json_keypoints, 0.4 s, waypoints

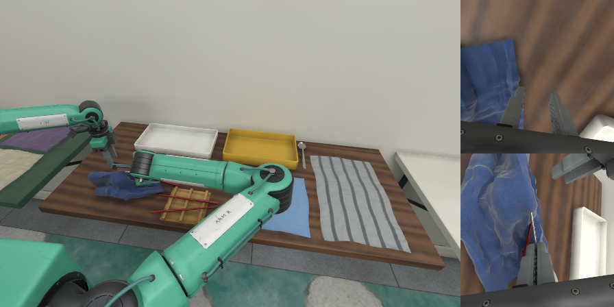R 585 -65 88, 58 44 -68, 67 22 71, 2. L 669 90 63, 1 -9 -100, 99 17 -1, 34. Base. Camera -41 -431 698, 78 4 -62, 8 -100 4
{"right": {"points": [515.0, -117.0, 170.4, 577.8, -67.0, 80.5, 592.4, -62.3, 95.9]}, "left": {"points": [668.4, 100.3, 182.3, 695.9, 94.3, 62.6, 643.0, 85.4, 62.9]}, "base": [0.0, 0.0, 0.000]}

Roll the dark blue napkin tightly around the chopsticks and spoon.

{"right": {"points": [514.9, -117.1, 170.6, 578.3, -66.8, 81.3, 591.7, -62.5, 95.6]}, "left": {"points": [659.0, 104.5, 180.4, 686.5, 99.4, 60.7, 633.8, 89.1, 61.0]}}
